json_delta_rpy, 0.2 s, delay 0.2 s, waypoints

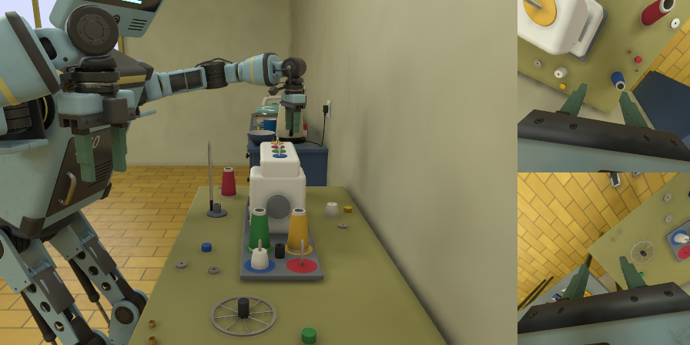R 402 -405 344, 0 0 -100, 19 98 0, 56. L 553 486 273, 0 0 -100, -54 84 0, 60. Base. Camera 798 -966 517, -24 93 -27, 97 25 0

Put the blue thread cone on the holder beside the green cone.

{"right": {"position": {"x": 0.2, "y": 0.4, "z": 0.3}, "rotation": {"roll": 0.0, "pitch": 0.1, "yaw": 0.0}}, "left": {"position": {"x": -2.3, "y": 72.6, "z": -65.5}, "rotation": {"roll": 0.3, "pitch": 0.0, "yaw": 6.2}}}
